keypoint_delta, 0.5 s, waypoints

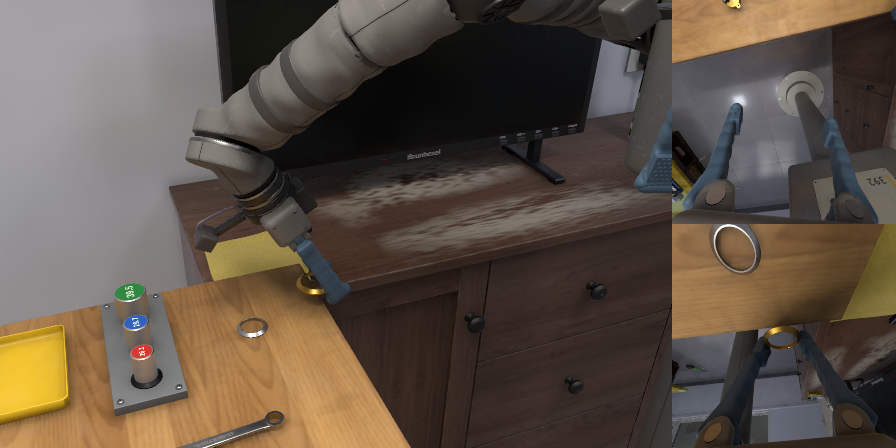R -12 529 755, 44 88 19, -41 0 91, 45. L 267 254 435, 0 100 0, 0 0 100, 124. Camera 561, 0 51 86, 100 0 0

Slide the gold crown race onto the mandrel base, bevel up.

R419460459474499585432499523 L500500500
